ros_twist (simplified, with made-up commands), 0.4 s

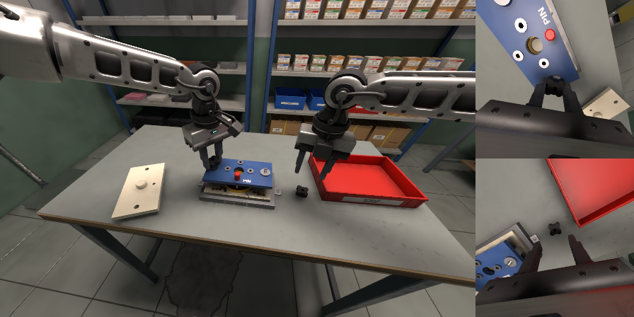R 431 -184 102, 0 0 -100, -37 -93 0, 52. L 462 81 104, 0 0 -100, -66 75 0, 31. Base. Head 1 40. Camera 125 2 400, 76 2 -64, 2 -100 0

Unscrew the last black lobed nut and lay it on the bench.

right_twist: {linear: {x: 0.000, y: 0.000, z: 0.000}, angular: {x: 0.00, y: 0.00, z: 0.00}}
right_gripper: {position: 0.052}
left_twist: {linear: {x: -0.001, y: -0.001, z: 0.001}, angular: {x: 0.00, y: 0.00, z: 1.03}}
left_gripper: {position: 0.001}
cmd_vel: {linear: {x: 0.000, y: 0.000}, angular: {z: 0.000}}
head: {pan: 0.00, tilt: 0.00}
